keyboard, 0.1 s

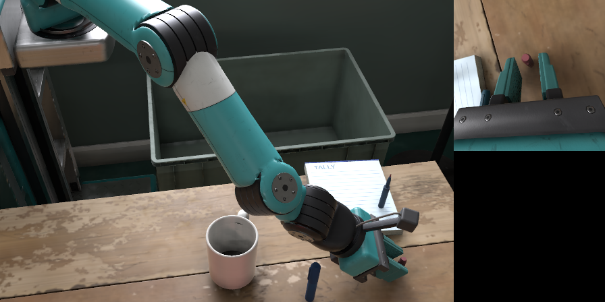R 256 715 471, 76 65 -3, -4 0 -100, 26. Camera 743, -1 70 71, 100 1 0

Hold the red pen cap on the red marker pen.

-
